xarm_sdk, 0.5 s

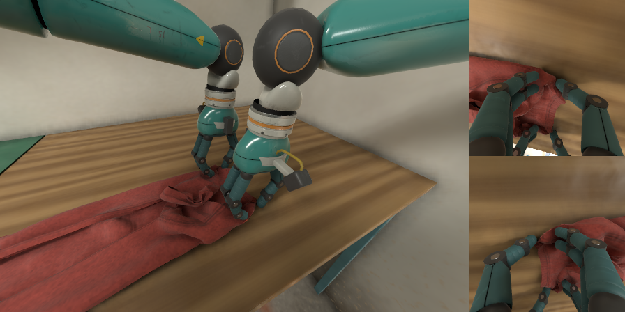R 380 -58 20, -4 11 -99, -35 93 12, 28, tips 0 -25 146, 12 20 147, -12 20 147. L 499 4 20, -6 11 -99, 47 -87 -12, 27, tips 0 23 146, 12 -21 147, -12 -20 147. Base. Head -6 34. Camera 195 -9 257, 82 -8 -56, -10 -100 0
right.set_servo_cartesian([379.6, -57.9, 19.7, 173.3, 0.1, -159.6])
right.set_gripper_position(192)
right.move_thumb(0.0, -25.1, 145.5)
right.move_index(11.5, 20.5, 146.7)
right.move_middle(-11.5, 20.3, 146.5)
left.set_servo_cartesian([499.3, 4.1, 19.7, -173.0, 0.1, 28.4])
left.set_gripper_position(180)
left.move_thumb(0.0, 23.2, 145.6)
left.move_index(11.5, -20.7, 146.7)
left.move_middle(-11.5, -20.5, 146.6)
base.move(0.0, 0.0, 0.0)
head.move(-5.7, 34.4)

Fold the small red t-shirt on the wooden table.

right.set_servo_cartesian([375.4, -49.6, 16.2, 172.5, 0.0, -159.6])
right.set_gripper_position(85)
right.move_thumb(0.0, -18.0, 145.4)
right.move_index(11.5, 11.4, 146.7)
right.move_middle(-11.5, 11.1, 146.5)
left.set_servo_cartesian([495.5, 13.8, 17.3, -172.3, 0.2, 28.5])
left.set_gripper_position(66)
left.move_thumb(0.0, 14.3, 145.5)
left.move_index(11.5, -11.5, 146.7)
left.move_middle(-11.5, -11.3, 146.6)
base.move(0.0, 0.1, 0.0)
